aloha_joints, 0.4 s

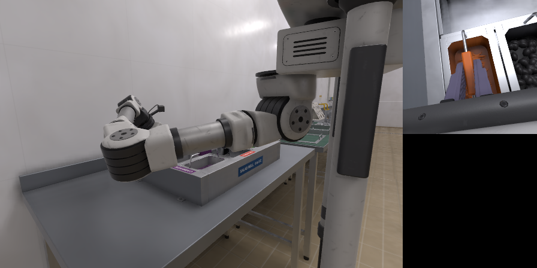R joints -53 80 78 102 64 78 53, 718 -117 123, -13 -66 -74, -98 18 1, 14. Torso joints 631. Base. Camera 151 528 312, 51 -84 -17, -86 -52 -2
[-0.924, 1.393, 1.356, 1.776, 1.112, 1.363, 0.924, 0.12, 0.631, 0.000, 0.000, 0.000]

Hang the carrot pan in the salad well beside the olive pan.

[-0.923, 1.393, 1.355, 1.773, 1.111, 1.364, 0.926, 0.36, 0.631, 0.000, 0.000, 0.000]
